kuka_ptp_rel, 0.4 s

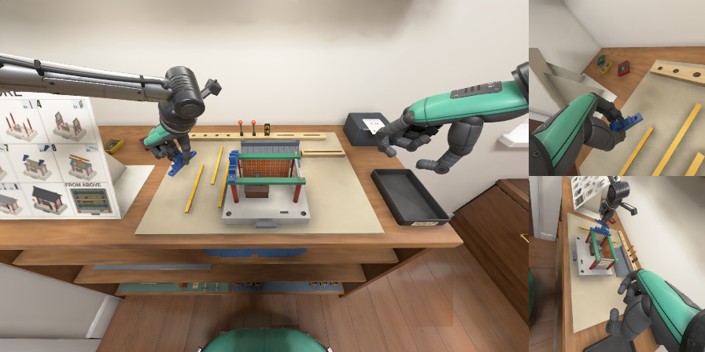R joints 116 89 -78 128 111 -71 -9, 417 -236 187, 0 1 -100, 64 77 0, 17, tips 17 25 107, 17 70 108, 6 44 74, -10 40 66, -21 39 59. L joints 134 37 -124 104 80 -93 128, 554 224 75, 0 1 -100, -39 -92 0, 9, tips 15 -34 124, 24 -58 125, 7 -58 125, -10 -42 57, -22 -41 52. Torso joints 153. Base. Head 0 33. Camera 195 0 390, 68 0 -73, 0 -100 0

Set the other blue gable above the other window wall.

R: PTP_REL {A1 0.01, A2 0.08, A3 0.02, A4 0.06, A5 0.03, A6 0.00, A7 -0.01}
R: GRIP(17.0)
L: PTP_REL {A1 3.64, A2 2.27, A3 3.21, A4 6.10, A5 -2.42, A6 3.23, A7 -11.63}
L: GRIP(0.0)
